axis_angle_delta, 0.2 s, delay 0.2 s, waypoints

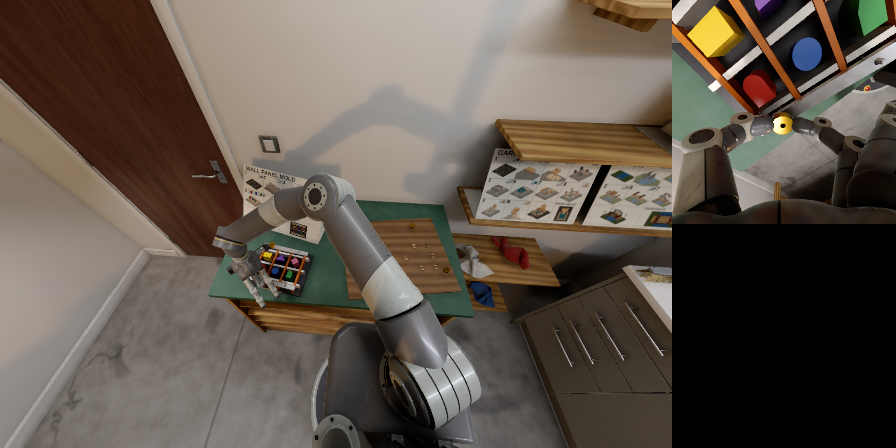R 367 529 915, -4 -3 -100, -71 -70 5, 20, tips 0 -24 157, 30 126 156, 0 19 159, -30 127 155. Base. Camera 14 164 1791, 60 6 -79, 9 -100 0

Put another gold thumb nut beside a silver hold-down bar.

position: 0.0 0.0 -0.2; rotation: -0.02 0.00 -1.00 23.0; gripper: 0.5; thumb: 0.0 1.3 -0.6; index: 0.0 0.2 -0.2; middle: 0.0 -2.2 -1.2; ring: 0.0 0.0 0.0
base: 0.0 0.0 0.0
